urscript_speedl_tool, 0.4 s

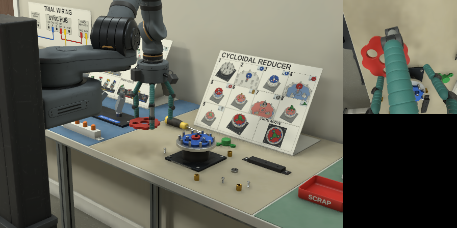R -56 557 1579, 0 100 1, 2 -1 100, 112. Base. Camera 655, 0 32 95, 100 -1 0

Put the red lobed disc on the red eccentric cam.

speedl(in_tool([-0.234, -0.094, -0.006, 0.00, 0.00, 0.05]), a=5)
rq_move(46)
set_base([0.000, 0.000, 0.000])
